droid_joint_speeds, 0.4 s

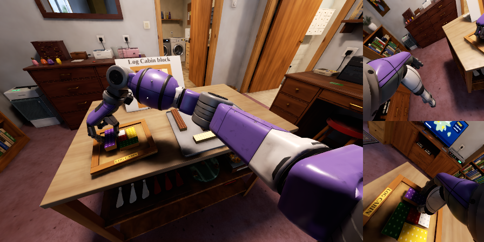R joints 112 23 -63 70 93 -76 -39, 616 -18 58, -1 0 -100, 16 99 0, 28, tips 15 25 124, 23 67 125, 6 68 125, -10 42 56. L joints 114 79 -36 115 85 -98 32, 462 353 246, 0 0 -100, -100 0 0, 96, tips 15 12 123, 21 -106 124, 4 -106 125, -12 -107 122. Torso joints 261. Base. Head -35 37. Camera 199 -50 376, 65 -46 -61, -58 -81 0

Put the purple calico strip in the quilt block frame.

[-0.04, 0.04, 0.01, 0.03, 0.00, 0.01, -0.03, 0.86, 0.000, 0.000, 0.000, 0.000, 0.000, 0.000, 0.000, 0.000, 0.000, 0.000, 0.000, 0.000, 0.00, 0.00, 0.00, 0.00, 0.00, 0.00, 0.00, 0.00, 0.000, 0.000, 0.000, 0.000, 0.000, 0.000, 0.000, 0.000, 0.000, 0.000, 0.000, 0.000, 0.000, 0.000, 0.000, 0.000, 0.00, 0.00]
